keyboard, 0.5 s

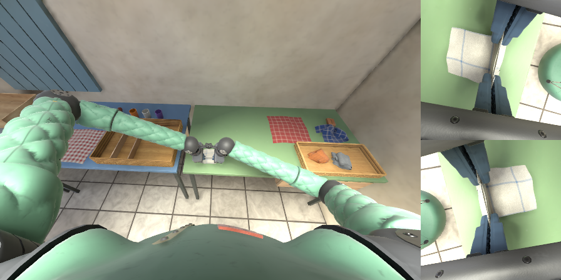R 25 780 454, -27 94 21, 4 -20 98, 2. L -44 780 456, 28 94 19, -4 21 -98, 3. Base. Head 0 52. Camera 1668, 0 79 61, 100 0 0

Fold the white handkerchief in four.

R> d1 r3 w22 k13 j1 x2 L> r4 w23 k13 j1 x3
